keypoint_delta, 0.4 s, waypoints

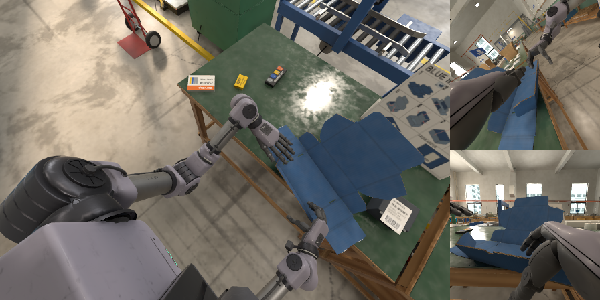R 314 718 33, -3 66 75, 80 -44 41, 81, tips 15 -25 117, 23 72 126, 5 70 126, -13 73 122, -34 74 109. L 171 668 261, 22 97 -12, -74 24 63, 30, tips 55 -104 74, 30 -144 97, 5 -153 102, -20 -145 97, -44 -119 89. Base. Camera 1597, 0 93 36, 100 0 0

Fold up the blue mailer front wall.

R501509504507496504494503497t500499499i499490500m500492500r500492500l502492500 L500500500t501500500i500500500m500500500r500500500l499497497 B500500500
